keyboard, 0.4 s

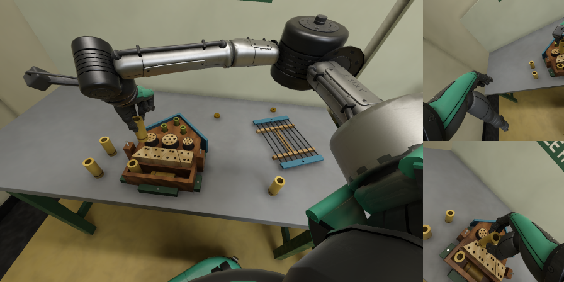R -186 309 337, -3 100 0, -10 0 100, 22, tips 15 30 124, 23 66 125, 6 68 125, -10 42 56, -22 42 51. L -464 108 90, 0 100 0, 32 0 -95, 96, tips 15 12 123, 21 -106 124, 4 -106 125, -13 -107 122, -28 -104 102. Base. Head -28 43. Camera 504, 3 74 67, 100 -4 0

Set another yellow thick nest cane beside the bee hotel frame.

R> a51 f2 w97 q5 x15
